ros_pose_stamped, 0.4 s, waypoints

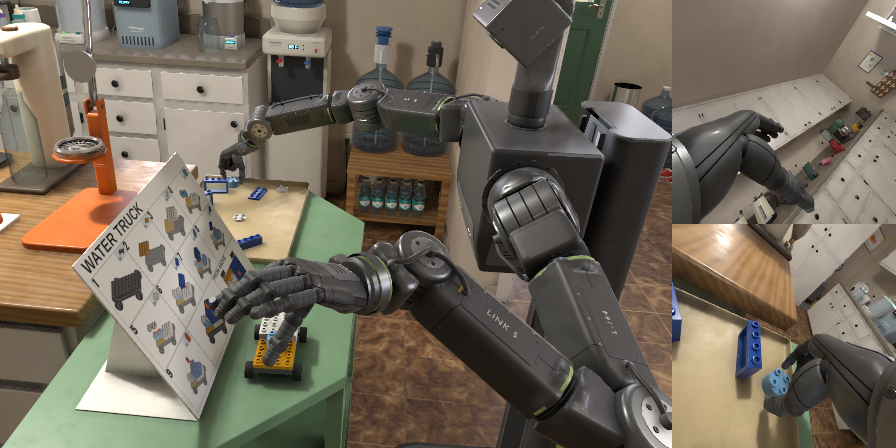R 669 -517 28, 0 0 -100, 88 -47 0, 27, tips 13 12 105, 12 67 105, 6 36 62, -9 34 55, -19 34 49. L 420 518 338, 66 56 -50, -38 -32 -87, 81, tips 13 10 103, 18 -89 104, 3 -90 105, -11 -90 102, -24 -88 86. Base. Camera 328 950 690, 3 -88 -47, -100 -6 4
right_pose: {position: {x: 0.6687, y: -0.5166, z: 0.0282}, orientation: {x: -0.857, y: -0.516, z: -0.001, w: 0.000}}
right_gripper: {position: 0.0273}
right_thumb: {thumb_x: 0.0126, thumb_y: 0.0118, thumb_z: 0.1045}
right_index: {index_x: 0.0124, index_y: 0.0672, index_z: 0.1053}
right_middle: {middle_x: 0.0055, middle_y: 0.0362, middle_z: 0.0619}
right_ring: {ring_x: -0.0086, ring_y: 0.0343, ring_z: 0.0551}
right_little: {little_x: -0.0186, little_y: 0.0338, little_z: 0.0491}
left_pose: {position: {x: 0.4200, y: 0.5175, z: 0.3378}, orientation: {x: -0.786, y: 0.364, z: -0.211, w: 0.453}}
left_gripper: {position: 0.0806}
left_thumb: {thumb_x: 0.0127, thumb_y: 0.0103, thumb_z: 0.1033}
left_index: {index_x: 0.0177, index_y: -0.0890, index_z: 0.1043}
left_middle: {middle_x: 0.0033, middle_y: -0.0895, middle_z: 0.1052}
left_ring: {ring_x: -0.0105, ring_y: -0.0901, ring_z: 0.1021}
left_little: {little_x: -0.0237, little_y: -0.0879, little_z: 0.0857}
base: {forward: 0.0000, left: 0.0000, turn_left: 0.000}

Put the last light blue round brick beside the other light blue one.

right_pose: {position: {x: 0.6685, y: -0.5166, z: 0.0231}, orientation: {x: -0.857, y: -0.516, z: -0.001, w: -0.001}}
right_gripper: {position: 0.0249}
right_thumb: {thumb_x: 0.0126, thumb_y: 0.0148, thumb_z: 0.1045}
right_index: {index_x: 0.0124, index_y: 0.0641, index_z: 0.1053}
right_middle: {middle_x: 0.0055, middle_y: 0.0364, middle_z: 0.0613}
right_ring: {ring_x: -0.0087, ring_y: 0.0344, ring_z: 0.0534}
right_little: {little_x: -0.0176, little_y: 0.0328, little_z: 0.0501}
left_pose: {position: {x: 0.4200, y: 0.5176, z: 0.3378}, orientation: {x: -0.786, y: 0.364, z: -0.211, w: 0.453}}
left_thumb: {thumb_x: 0.0126, thumb_y: 0.0103, thumb_z: 0.1033}
left_index: {index_x: 0.0178, index_y: -0.0890, index_z: 0.1043}
left_middle: {middle_x: 0.0033, middle_y: -0.0895, middle_z: 0.1053}
left_ring: {ring_x: -0.0106, ring_y: -0.0901, ring_z: 0.1021}
base: {forward: 0.0001, left: 0.0002, turn_left: 0.000}
